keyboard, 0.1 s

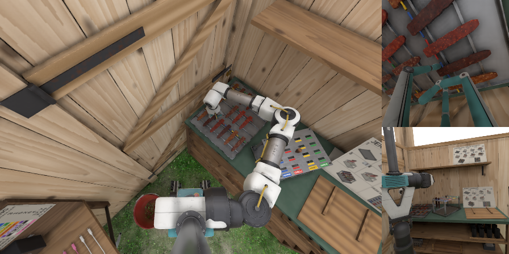R 161 1011 545, 18 97 19, -95 12 28, 44, tips 0 -21 200, -38 -22 122, -18 11 200. Base. Camera 1035, 0 91 41, 100 0 0

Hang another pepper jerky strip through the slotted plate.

> a4 r16 s4 x15
